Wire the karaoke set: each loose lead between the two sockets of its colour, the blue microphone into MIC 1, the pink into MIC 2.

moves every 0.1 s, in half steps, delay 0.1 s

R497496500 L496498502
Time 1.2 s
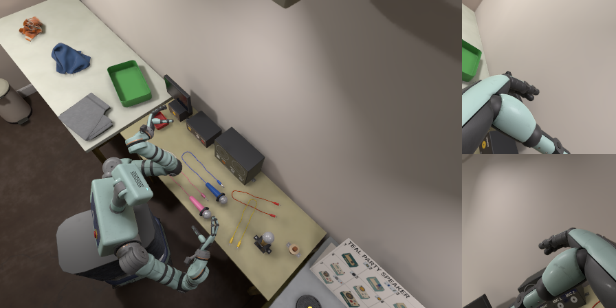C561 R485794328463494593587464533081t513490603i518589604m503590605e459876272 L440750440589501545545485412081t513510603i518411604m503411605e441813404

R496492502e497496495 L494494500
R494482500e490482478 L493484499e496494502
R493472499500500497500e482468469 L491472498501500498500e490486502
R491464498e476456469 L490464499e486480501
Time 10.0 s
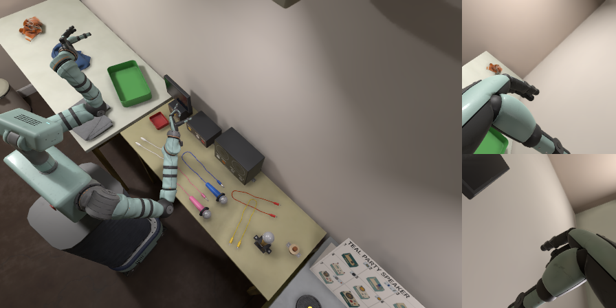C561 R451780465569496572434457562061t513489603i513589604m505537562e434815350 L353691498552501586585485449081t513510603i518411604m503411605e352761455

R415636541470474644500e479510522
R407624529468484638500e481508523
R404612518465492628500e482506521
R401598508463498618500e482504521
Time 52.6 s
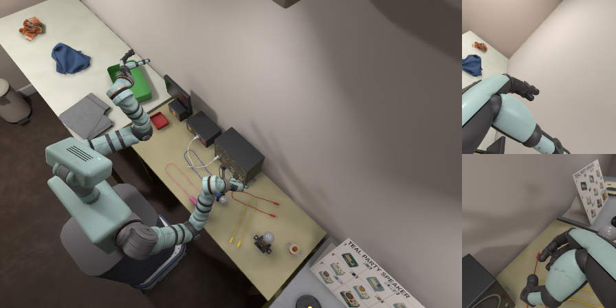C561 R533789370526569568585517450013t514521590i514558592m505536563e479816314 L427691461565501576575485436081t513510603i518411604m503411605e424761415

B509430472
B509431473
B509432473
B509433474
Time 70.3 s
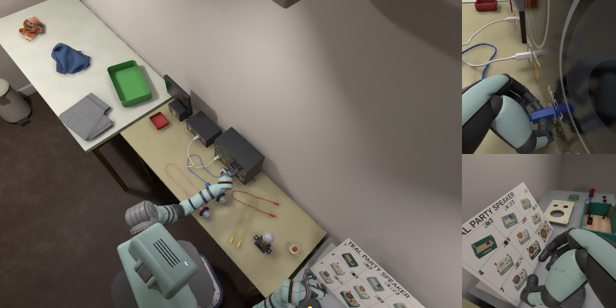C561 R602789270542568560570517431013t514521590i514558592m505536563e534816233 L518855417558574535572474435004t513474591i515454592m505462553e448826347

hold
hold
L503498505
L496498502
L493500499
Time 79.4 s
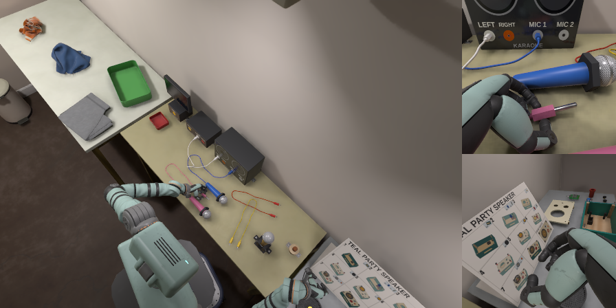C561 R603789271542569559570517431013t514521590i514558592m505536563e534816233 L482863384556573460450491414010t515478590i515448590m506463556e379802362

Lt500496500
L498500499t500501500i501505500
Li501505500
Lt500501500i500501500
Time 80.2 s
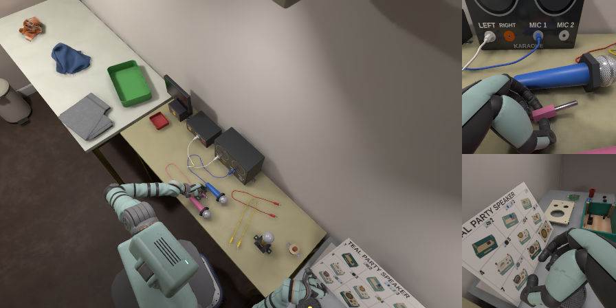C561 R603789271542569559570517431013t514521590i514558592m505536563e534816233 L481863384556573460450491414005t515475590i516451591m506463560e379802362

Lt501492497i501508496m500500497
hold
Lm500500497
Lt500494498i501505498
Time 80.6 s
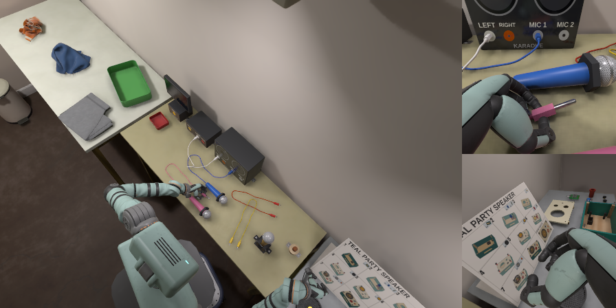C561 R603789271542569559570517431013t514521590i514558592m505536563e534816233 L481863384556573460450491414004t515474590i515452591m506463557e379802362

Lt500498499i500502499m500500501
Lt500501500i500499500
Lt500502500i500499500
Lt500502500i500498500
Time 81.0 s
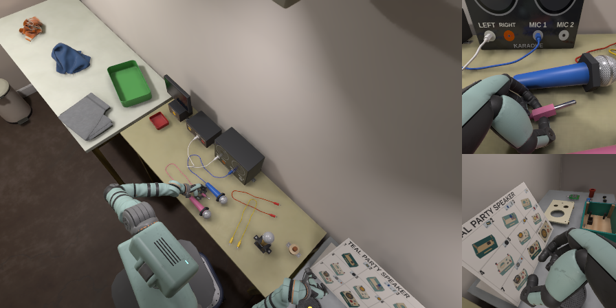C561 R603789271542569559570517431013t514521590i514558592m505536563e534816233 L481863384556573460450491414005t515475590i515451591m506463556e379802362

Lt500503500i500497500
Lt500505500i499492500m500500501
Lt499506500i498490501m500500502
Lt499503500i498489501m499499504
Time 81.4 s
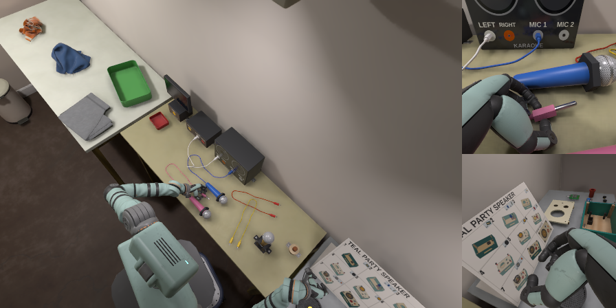C561 R603789271542569559570517431013t514521590i514558592m505536563e534816233 L481863384556573460450491414010t515478590i515449590m506463557e379802362

Lt499499500i498491501m499499504
Lt500498500m499500504
L500500497499500502500m500500504
L500500497496500502500i499496502m500500505
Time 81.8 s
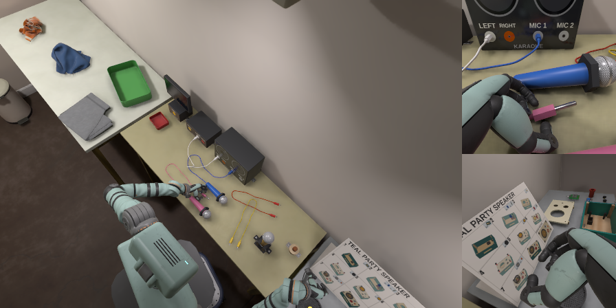C561 R602789271542569559570517431013t514521590i514558592m505536563e534816233 L481862384556573460450492414016t514480590i514440590m505463560e379802362

L500500497495500503500i499497502m500500505
L500500497495500503500i499498502
Li499499502m500500503
Lt501498500i500501501m500500501
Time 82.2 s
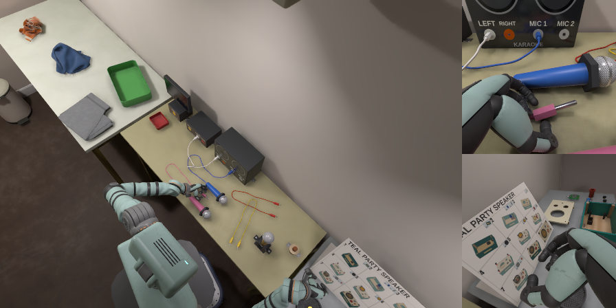C561 R602789271542569559570517431013t514521590i514558592m505536563e534816233 L481862383555573458450488414016t514480590i514438591m505464564e379801364

Lt501496500i501504500m500500499
Li501505500
L501502496i500505500m500500499
Lt500499500i500505500
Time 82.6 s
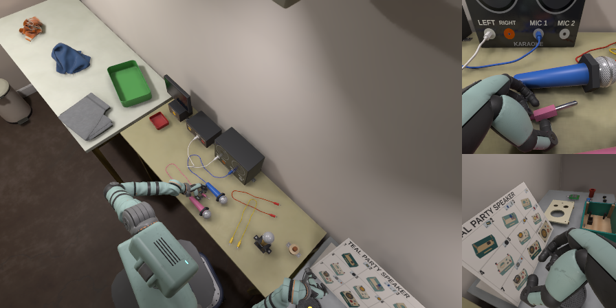C561 R603789271542569559570517431013t514521590i514558592m505536563e534816233 L481862384555573458450488414012t515477590i515441591m505464563e379801364

Lt500499500i500505500
Lt500499500
Lt500498500i501505500
Lt500497500i501505500
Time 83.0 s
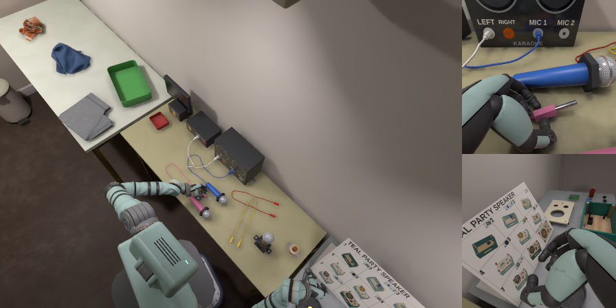C561 R603789271542569559570517431013t514521590i514558592m505536563e534816233 L481862383555573458450488414008t515475591i515447591m505464562e379801364

Lt499502500
Lt500500499i500501499
Lt500496498i500503498m500500499
Lt501492497i501506497m500500497
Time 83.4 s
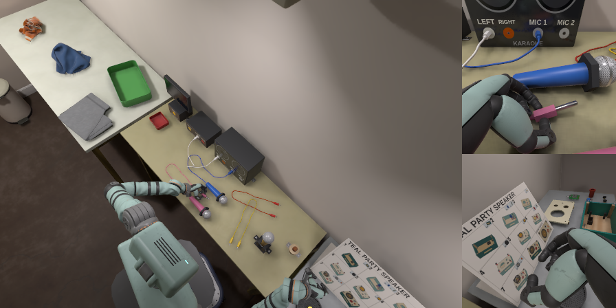C561 R603789271542569559570517431013t514521590i514558592m505536563e534816233 L481862383554573458450487414006t514476591i515450592m505464562e379801364

Lt501492497i501507497
Lt501492497i501507497m500500497
Lt501494498i501504498m500500497
hold
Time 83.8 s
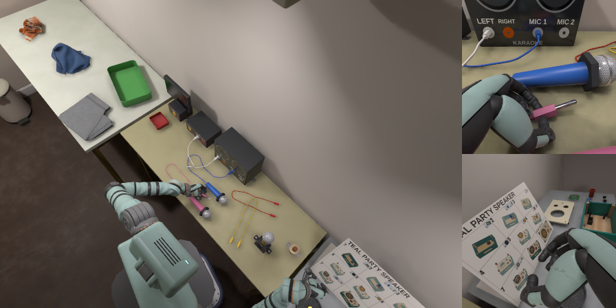C561 R603789271542569559570517431013t514521590i514558592m505536563e534816233 L481862383554573458450487414003t515474590i515452591m505464559e379801364

Lt500497499i500502500m500500497
hold
L498494499t500495498i500503499
L498486499t501493496i501506497m500499499
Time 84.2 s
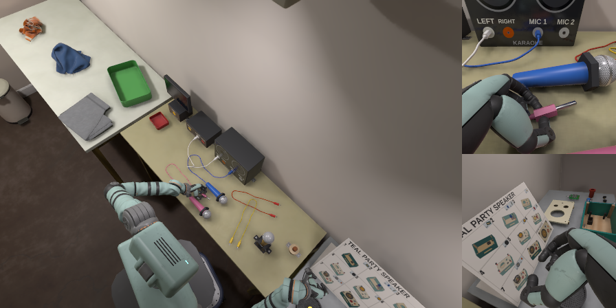C561 R603789271542569559570517431013t514521590i514558592m505536563e534816233 L481862383554573458450487414004t515474591i515451591m505464555e379801364

L500476497500498500500t501493497m500499499
L500468497502490501500t501492497m500499498
L500462497502484501500i501506498
L505460497502478501500
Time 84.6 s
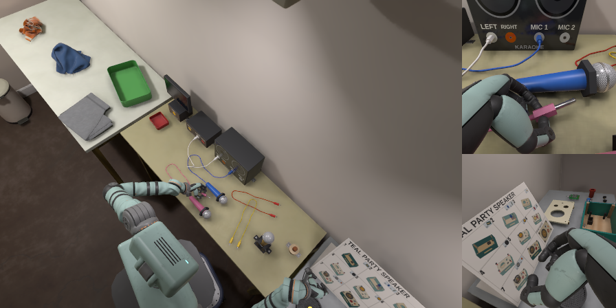C561 R603789271542569559570517431013t514521590i514558592m505536563e534816233 L481858383555573460453487412004t515473590i515451591m505463554e378802361

L510460498503472503500
L520460501505466504500t501491496i501508496
L530464505505464504500t501490495i502509495
L539470507505464504500t501488494i502511494
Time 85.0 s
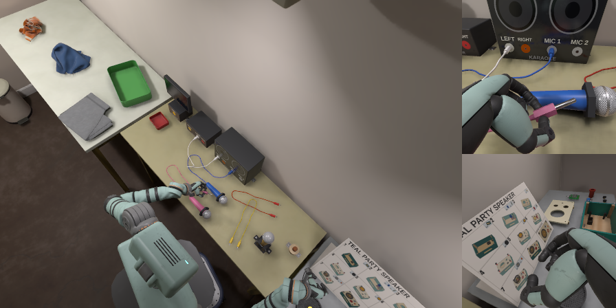C561 R602789271542569559570517431013t514521590i514558592m505536563e534816233 L484850384561575473473488404003t515473590i515451591m505462553e380812349

L543476508505464504500t502487493
L545482506505464504500t502485492i502513493e588554464
L547488506503464505500
L549494507502464504500t502485492
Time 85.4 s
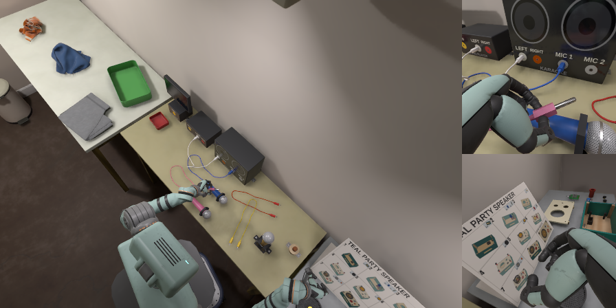C561 R603789271542569559570517431013t514521590i514558592m505536563e534816233 L493845387563577493501491400003t515473590i516452591m505462553e397825340

L550498506502464504500i502513492e597528478
L549500507502466507500e589516497
L548504509502466507500e586508504
L546510507500464506500e580502507
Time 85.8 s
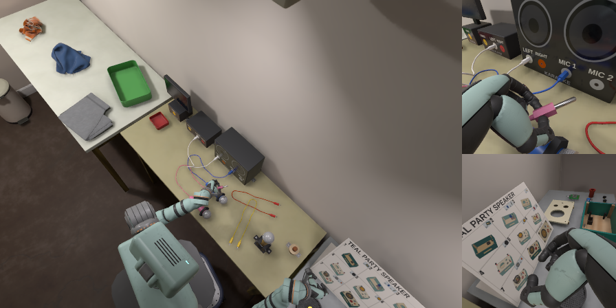C561 R603789271542569559570517431013t514521590i514558592m505536563e534816234 L506845390559580513531493405003t515472590i515452591m505462553e423832336

L543514505500464506500e578496510
L540520508502464504500t502486493i502512494e578494500
L538524511502466504500t503485492i503513493e580492489
L532522511499468504500t502486493i502512494e576490488
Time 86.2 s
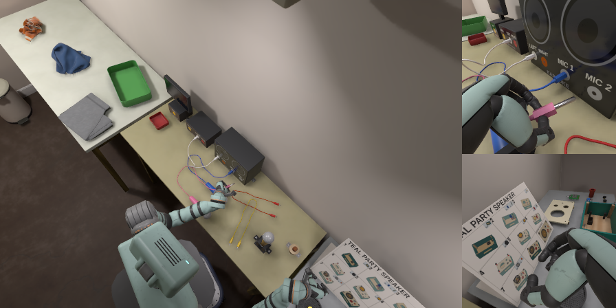C561 R603789271542569559570517431013t514521590i514558592m505536563e534816233 L514849392551582527554495416003t515472590i516452591m505462553e436831336

L525518513499472504500t503485492i502513492
L521514515499478504500
L517510511499482502500
L511506509499486502500
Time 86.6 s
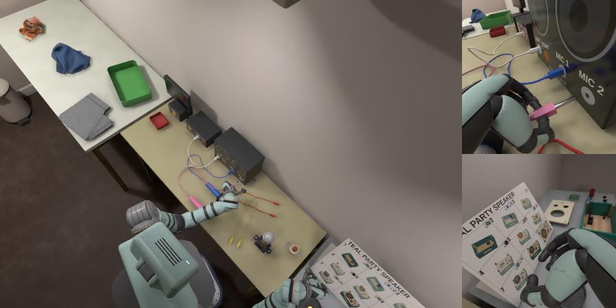C561 R603789271542569559570517431013t514521590i514558592m505536563e534816234 L520854395541584537570496429003t515473590i515452591m505462553e451829335

L505502507499490502500t501489494i502509495
L503500503500496500500t501493497i501505498
hold
hold
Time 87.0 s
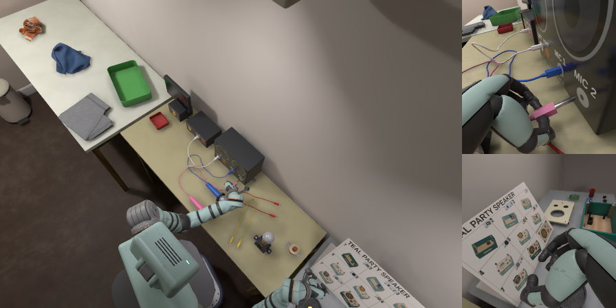C561 R603789271542569559570517431013t514521590i514558592m505536563e534816234 L522856397537584539576497435003t515473590i516452591m505462553e456827335

Li501506497
hold
hold
L496498502
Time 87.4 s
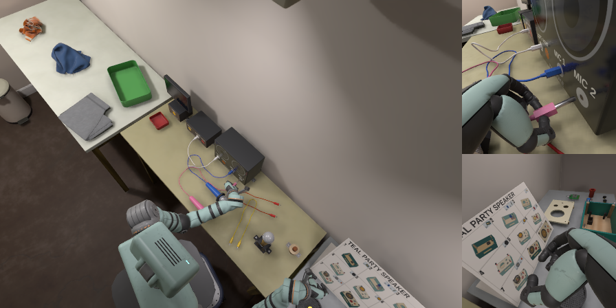C561 R603789271542569559570517431013t514521590i514558592m505536563e534816234 L522856397538584539576497435003t515473591i516451592m505462553e456827335

hold
hold
hold
L500500503
L503504505
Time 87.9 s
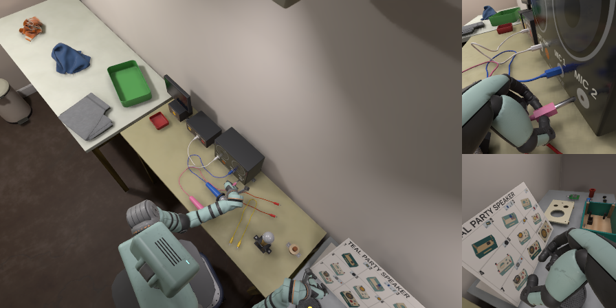C561 R603789271542569559570517431013t514521590i514558592m505536563e534816234 L522856397538584539576497435003t515473591i516451592m505462553e456827335

L505502504
L505498504
L503496505
L502496504
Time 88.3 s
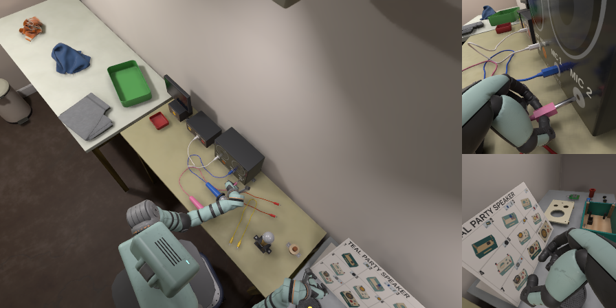C561 R603789271542569559570517431013t514521590i514558592m505536563e534816234 L523857398538584539576497435003t515473591i516451592m505462553e457826336

L502492504
L502488504
L506488505
L509490508
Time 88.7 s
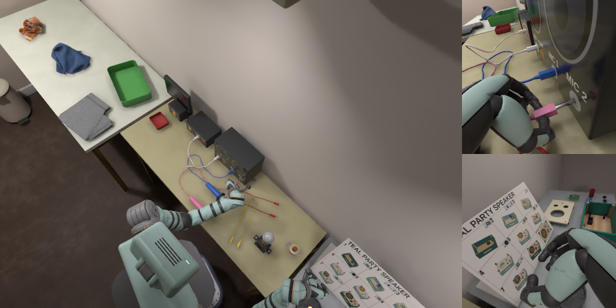C561 R603789271542569559570517431013t514521590i514558592m505536563e534816234 L524856399538584539576497435003t515473591i516451592m505462553e458826337

L506494508
L500496503
Lt502491495i501508496
Lt502489494i501509495
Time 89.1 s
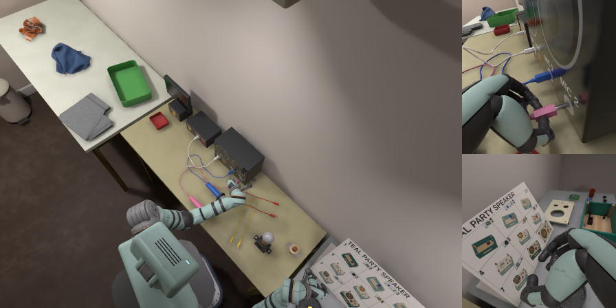C561 R603789270542569559570517431013t514521590i514558592m505536563e534816234 L526855401538584539576497435003t515473591i516451592m505462553e459825338

Lt502491495i501507496
L505496504t502490495i502508496
L511496509
L514496512t503488494i502510495
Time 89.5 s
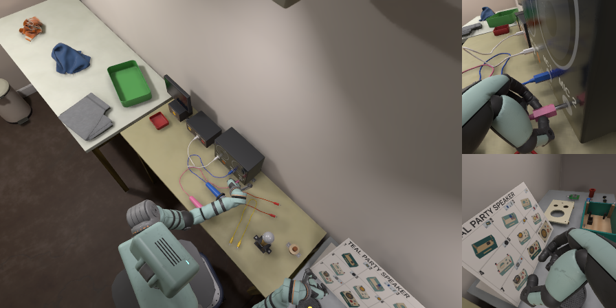C561 R603789270542569559570517431013t514521590i514558592m505536563e534816234 L527855401538584539576497435003t514473591i516452591m505462553e460825338

L511498512t503486492i502512493
L509498511t504484491i502514492
L512496510t505482489i503516490
L512496510t505480488i504517489
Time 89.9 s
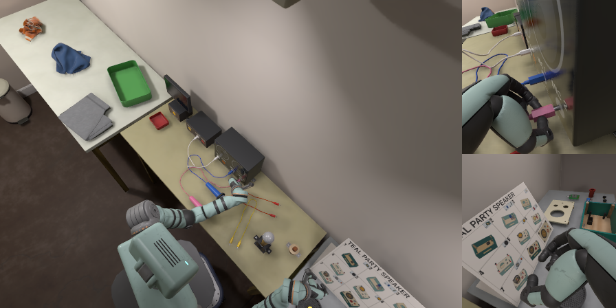C561 R602789270542569559570517431013t514521590i514558592m505536563e534816234 L528855403537584539576497435003t513472590i515452591m505462553e462823340

L511496509i504518488
L511496509
L511496509
L511496509
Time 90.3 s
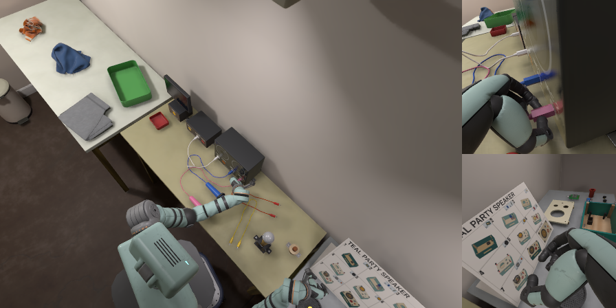C561 R603789270542569559570517431013t514521590i514558592m505536563e534816234 L530855404537584539576497435002t513472590i515452591m505462553e463822341

L511496509e508490515
L511496509e508492515
hold
hold
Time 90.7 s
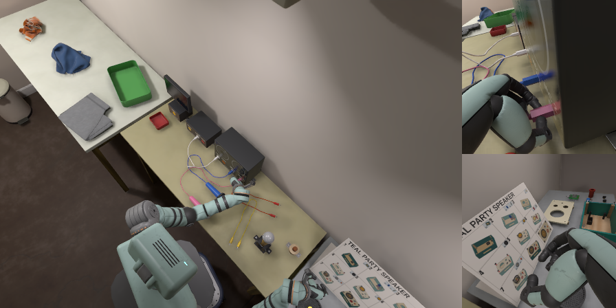C561 R602789270542568559570517431013t514521590i514558592m505536563e534816233 L530855404537584539576497435002t512471589i515451591m505462553e464822342

hold
L503496503
L494496498
L493496496
L491494495
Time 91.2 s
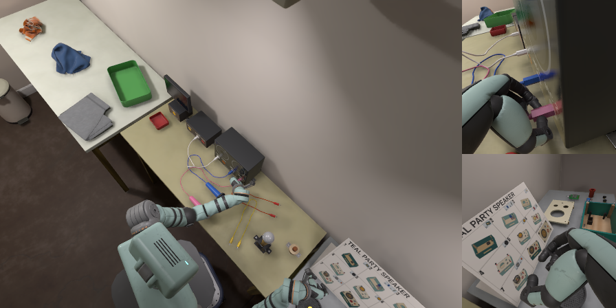C561 R603790271542569559570517431013t514521590i514558592m505536563e534816233 L530855404538584539576497435002t514472590i515452591m505462553e463823341

hold
Lt502480487i504518487
hold
hold
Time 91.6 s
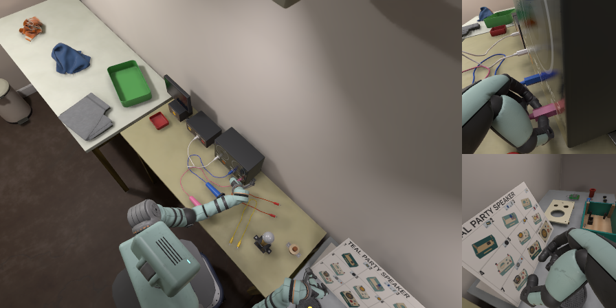C561 R603790271542569559570517431013t514521590i514558592m505536563e534816234 L529855404538584539575496434002t515472591i516452591m505462553e462823341

L497496500t502484491i503514491
L500496503t501494497i501505497
L500494503t500501500i500499500
L499492502t501501500
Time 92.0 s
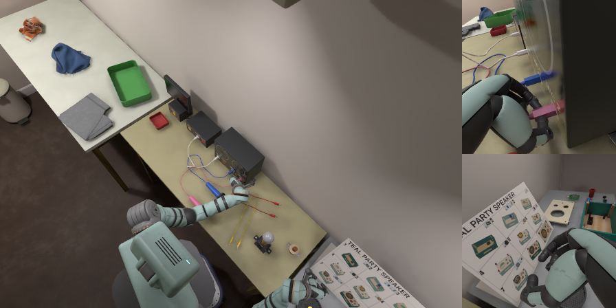C561 R603789270542569559570517431013t514521590i514558592m505536563e534816234 L529855404537584539576497435002t514472590i515452591m505462553e463823341

L500488500t501502500i500498500
L498488499t501502500i500498500
L497490497t500505500i499494500m500500501
Lt500505500i499493500m500501505
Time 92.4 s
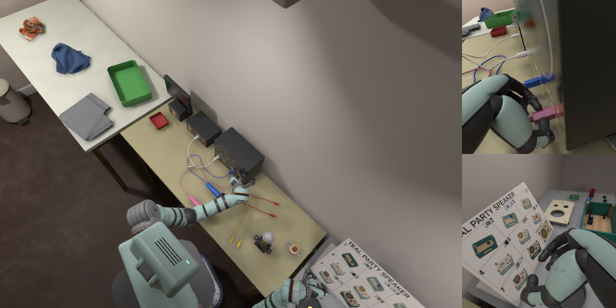C561 R603789271542569559570517431013t514521590i514558592m505536563e534816234 L529853404538584539576497435007t514475591i515449592m505462553e463823341

Lm500500505
Lt500501500m500500505
L498496499m500500505
L497486497
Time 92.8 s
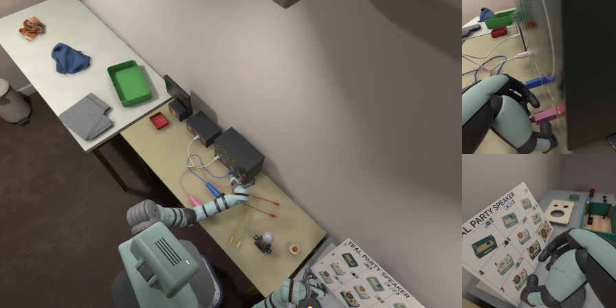C561 R603789270542569559570517431013t514521590i514558592m505536563e534816234 L529853404538584539576497435014t514479591i514442592m505463558e463823341

L494474495500502500500m500500503
L491460492501508498500
L486452486503512497500m500500501e479510498
L480456465503520497500
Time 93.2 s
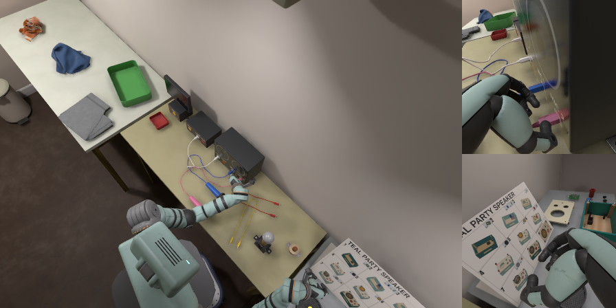C561 R603789271542569559570517431013t514521590i514558592m505536563e534816234 L528848403539584538574496433014t514479591i514442592m505463562e462823339

L474468444503528497500
L472486424504532495500
L474498410504534495500
L491506406504536495500e434520479
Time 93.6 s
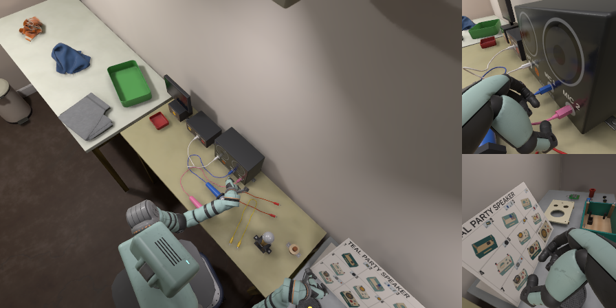C561 R603789271542569559570517431013t514521590i514558592m505536563e534816233 L524841391548582532559496419014t514479591i514442592m505463562e450829334

L512508408502536494500e453510494
L537510419501536496500e481502504
L560512433500536494500e504496517
L576510460500536494500e523492538
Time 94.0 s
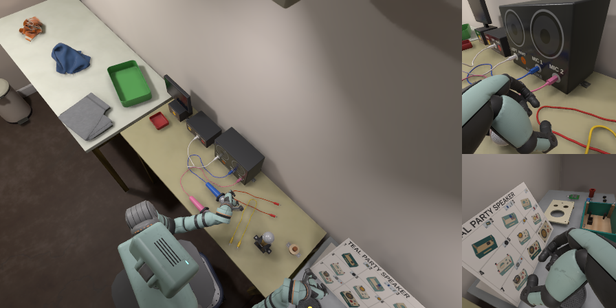C561 R603789270542569559570517431013t514521590i514558592m505536563e534816233 L527843371558579519535497406014t514479591i514442592m505463562e439832331

L585508486500538494500e536484557
L589506510501538493500e540474576
L592506528499536492500e546462591
L593506539498536493500e552452591
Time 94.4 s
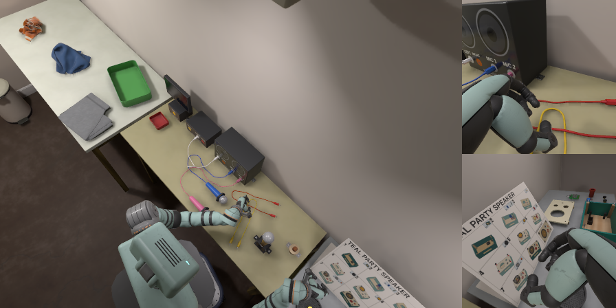C561 R603789270542569559570517431013t514521590i514558592m505536563e534816233 L546845366564577503508497400014t514479591i514442592m505463562e446828343

L590504545498536493500e554446579
L582506543498534493500e551446564
L570510535498530496500e549450547
L550516524498524496500e541460529
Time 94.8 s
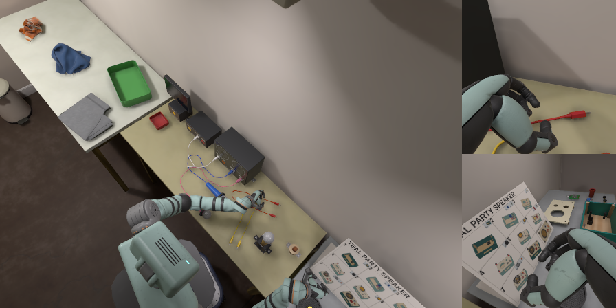C561 R603789271542569559570517431013t514521590i514558592m505536563e534816233 L566848374566574484481496402014t514479591i514442592m505463562e458817359

L534522513498518496500e530472517
L519522505498514496500
L509518502500510497500
L503508500
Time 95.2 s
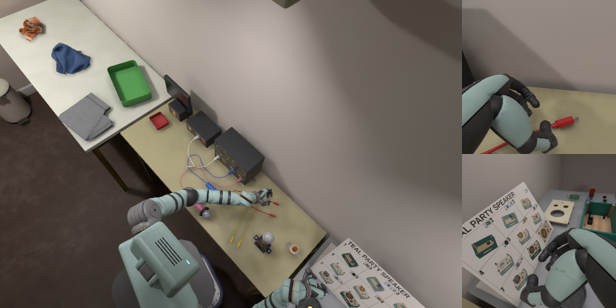C561 R603790271542569559570517431013t514521590i514558592m505536563e534817234 L574853376564572474467495406014t514479591i514442592m505463562e464811364

L500500500
hold
hold
L508502496
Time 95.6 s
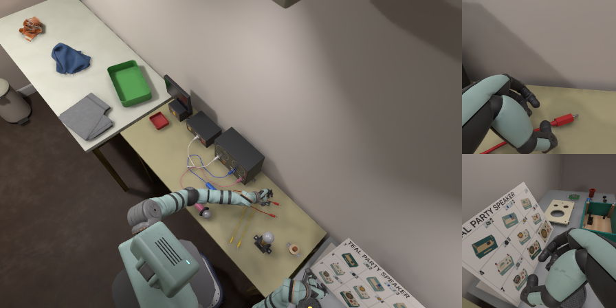C561 R603789271542569559570517431013t514521590i514558592m505536563e534816234 L575855377564572473465496407014t514479591i514442592m505463562e465811363

L519508493
L525514489
L529520490498502499500
L523524491
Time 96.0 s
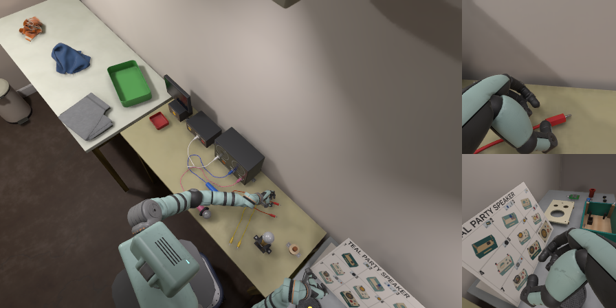C561 R603789271542569559570517431013t514521590i514558592m505536563e534816234 L580858375564571472464496407014t514479591i514442592m505463562e470810361

L515522492
L507514495
L501510498
L500504497
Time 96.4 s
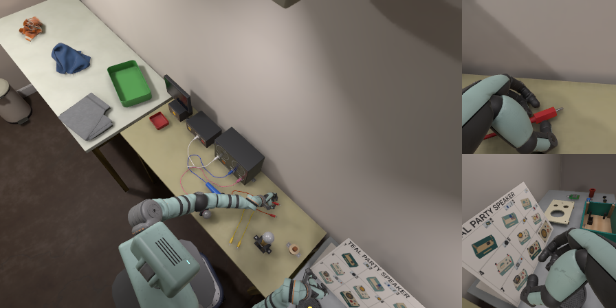C561 R603789270542569559570517431013t514521590i514558592m505536563e534816234 L583862374564571471464495407014t514479591i514442591m505463562e476807356

hold
Lt501495500i500504501
hold
Li500504501
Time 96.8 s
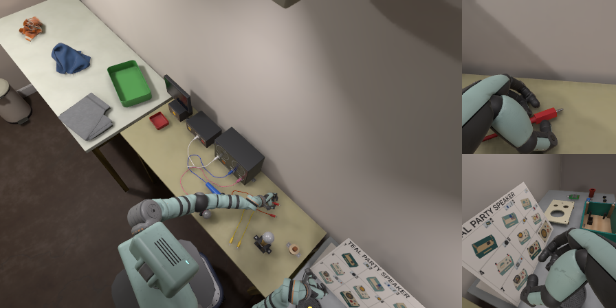C561 R603789271542569559570517431013t514521590i514558592m505536563e534816234 L584863374565571472464496407011t514477591i515443591m505463562e477807355

Li500504501
Li500504501
Lt500498499i500504500
Lt500498499i500505500
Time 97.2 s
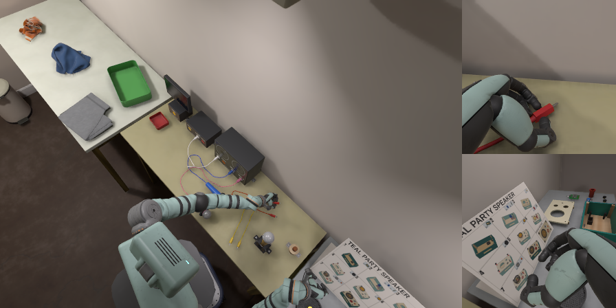C561 R603789270542569559570517431013t514521590i514558592m505536563e534816234 L584863374565571472464496407006t515474591i515448592m505463562e478807355

Lt499501499i500505500
Lt500500499i500501499
Lt500496498i500503498m500500498
Lt501492497i501505497m500500497
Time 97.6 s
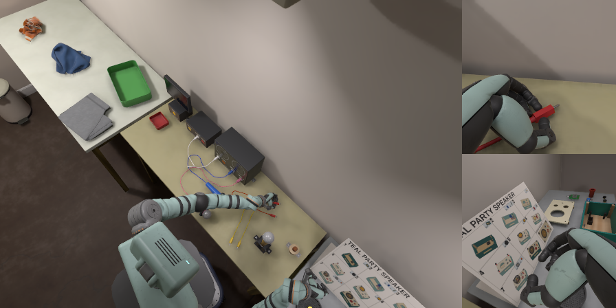C561 R603789270542569559570517431013t514521590i514558592m505536563e534816234 L584863374565571472464496407005t515475590i515450591m505463562e478807355

Lt501492497
Lt501492497i501506498m500500497
Li501506498
Lt500492497m500500497
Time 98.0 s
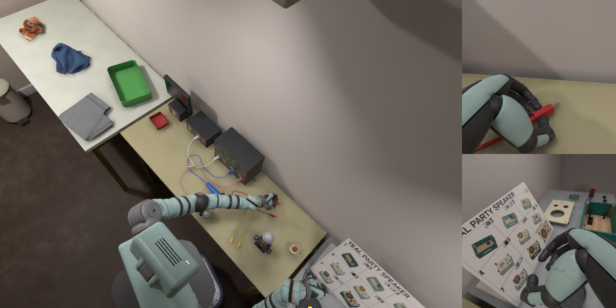C561 R603789270542569559570517431013t514521590i514558592m505536563e534816234 L584863374564571471464495407003t515473590i516451590m505463559e478807355

Li501507498
hold
Lm500500498
L497500503
